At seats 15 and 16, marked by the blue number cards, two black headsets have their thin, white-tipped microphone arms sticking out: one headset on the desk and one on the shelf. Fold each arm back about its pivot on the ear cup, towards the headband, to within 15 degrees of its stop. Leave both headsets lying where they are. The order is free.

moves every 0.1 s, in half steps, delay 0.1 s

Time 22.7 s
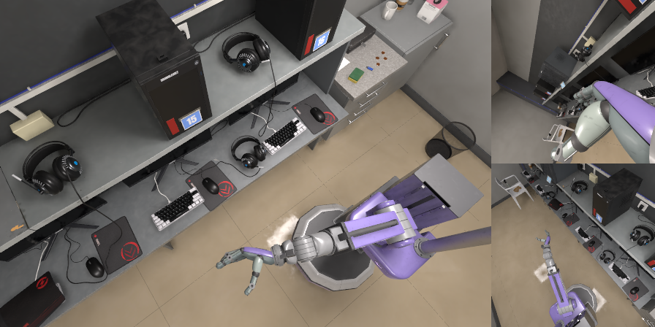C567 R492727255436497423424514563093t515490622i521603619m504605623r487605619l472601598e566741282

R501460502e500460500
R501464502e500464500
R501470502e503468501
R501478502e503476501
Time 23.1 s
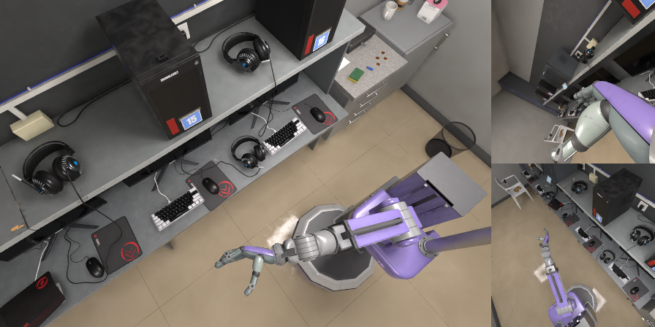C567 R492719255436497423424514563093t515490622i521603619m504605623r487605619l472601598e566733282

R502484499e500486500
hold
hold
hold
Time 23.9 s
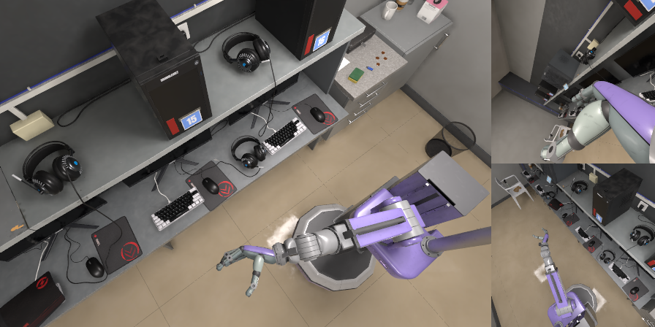C567 R492716255436497423424514563093t532484619i521591622m504592624r486601621l470593603e566730282

Rt512497496i500485501m500488501r500483502l501492503
Rt511499497i500487500m500489500r501483501l503490503
Rt511500497i500487500m500488500r501486500l503490502
Rt512500496m500488499r501490499l503490502
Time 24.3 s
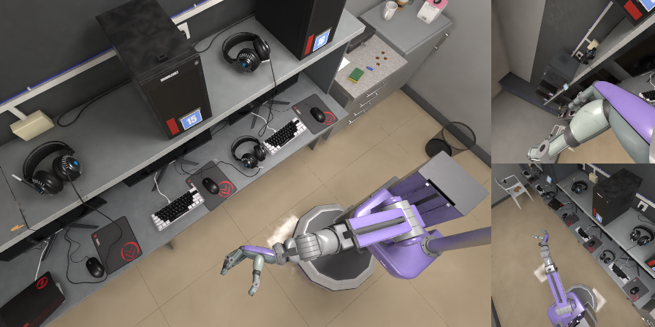C567 R492716255436497423424514563081t547479614i522573624m503577625r486578624l470582606e566730282

Rt513501495m501488498r501494499
Rt512501495m501489498r501495498
Rt511501495i500501500r500495498
Rt509501496r500496498
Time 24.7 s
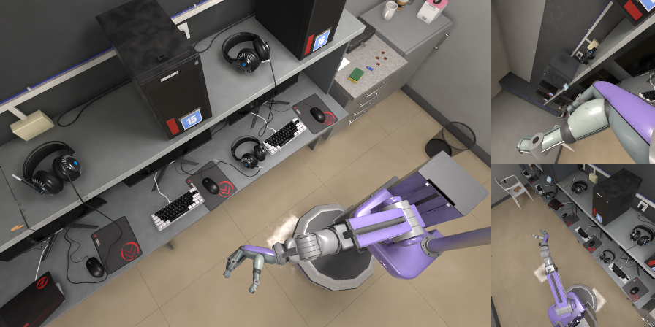C567 R492716255436497423424514563069t563480608i521566623m504562623r487569622l473574608e566730282

Rt507501496r500495498
Rt505501497
R501498502t504501498
R501496504t504501498
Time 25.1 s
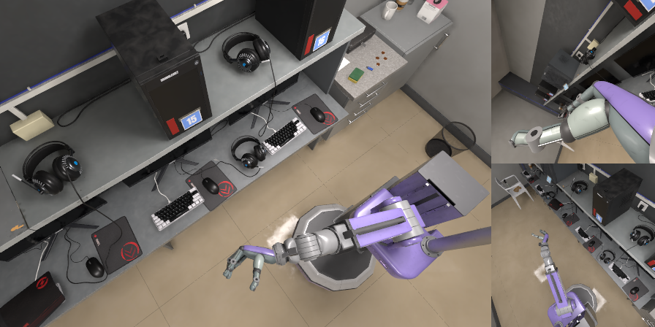C567 R492716255436497423424514563068t572481603i522567623m504560623r487564620l473574608e566730282

Rt504501498
R501498502t504501498
Rt504501498
Rt504501498
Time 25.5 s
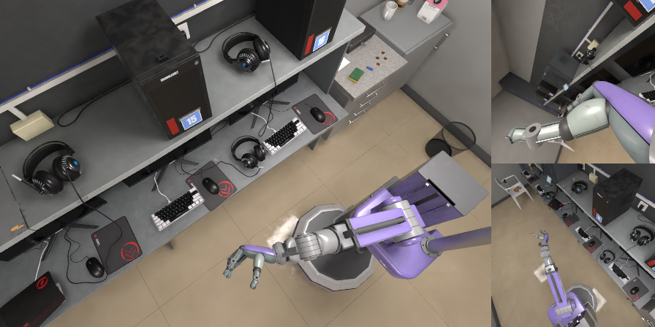C567 R492716255436497423424514563067t577482601i522567623m504560623r487563620l473574608e566730282

R502500516502502499500t503501498
R500500542508504499500t504501497
R500500572514508497500t504501497
R501500597518510498500t503501497
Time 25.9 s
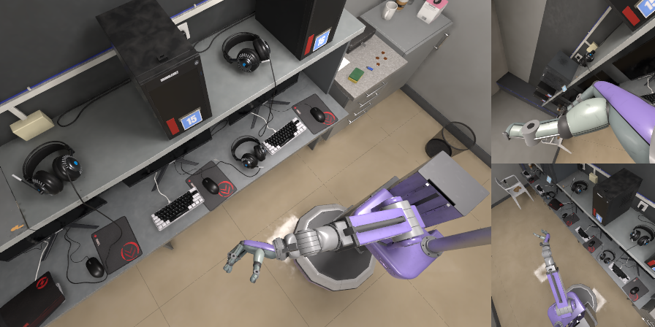C567 R492716261435500424425512565065t582483598i522567623m504560623r487563620l473574608e567729284

R502500612522512496500t503501497
R503498616524512496500t503502498
R503498616524512496500t503502498
R503498616524512496500t503501498
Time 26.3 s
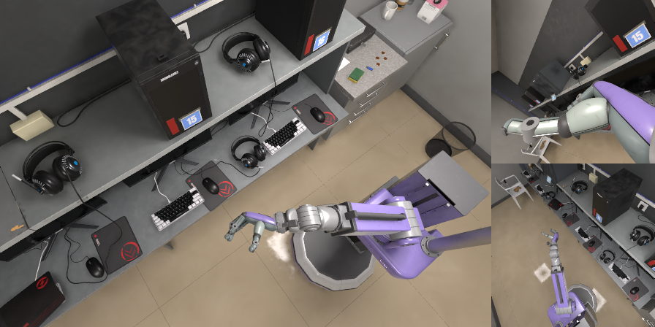C567 R492717283429513431430503572064t586485594i522567623m504560623r487563620l473574608e568727298

R505496613524512496500t503501497
R506496612524512496500t503501497
R505496613524512496500t503501497
R505494613524512496500t503501498
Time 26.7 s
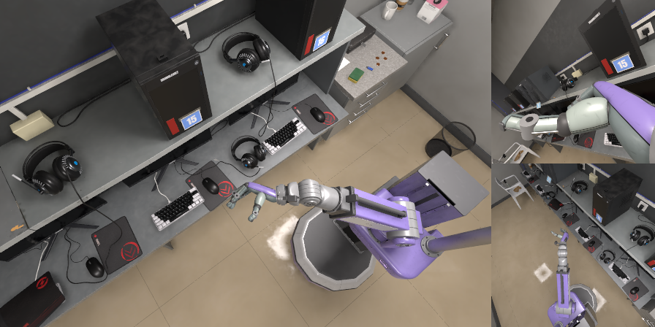C567 R493717307425527440436492577062t590486591i522567623m504560623r487563620l473574608e569724313

R506494612524512496500t503501498
R508494612524510496500t503501497
R508492612524510496500t503501497
R506492612526510495500t503501497
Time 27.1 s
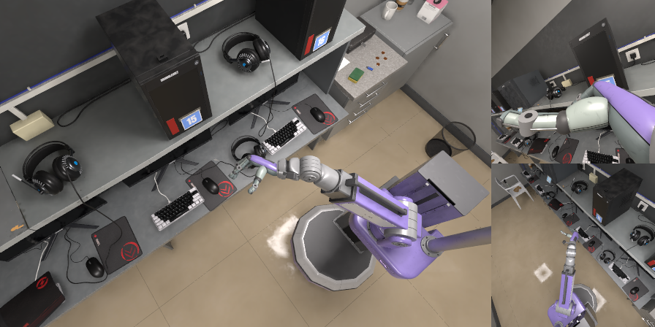C567 R494716331422538450441481578061t594487588i522567623m504560623r487563620l473574608e570721328

R508492612523510494500t503501497
R508492612523510494500t503501497
R510492611524510496500t503501497
R511492609524510496500t503502497
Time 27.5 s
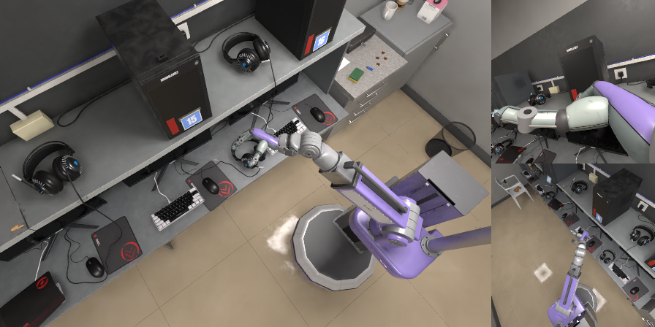C567 R495715355421549463445470578060t598488584i522567623m504560623r487563620l473574608e570717343

R511492609523510494500t503502497
R512492610521510494500t503502497
R512492610521510494500t503502497
R514494610521510494500t503501497
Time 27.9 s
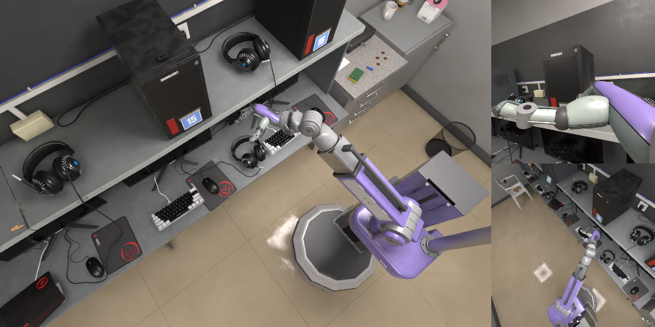C567 R498714378421556476448460576058t602490580i522567623m504560623r487563620l473574608e570714358

R516494609523508494500t503501497
R517496611523508494500t502501497
R516496609521508494500t503502496
R515498607521510493500t503502496
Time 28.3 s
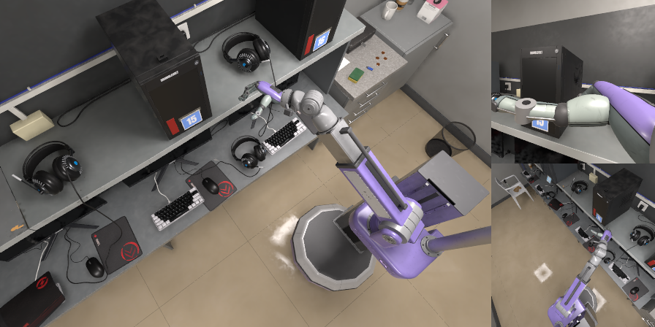C567 R501713405423563491450449570056t605492575i522567623m504560623r487563620l473574608e571711378

R516500609521510493500t502502497
R515502607521508493500t502502496
R516502609521508494500t502502496
R518504608521508494500t502502497
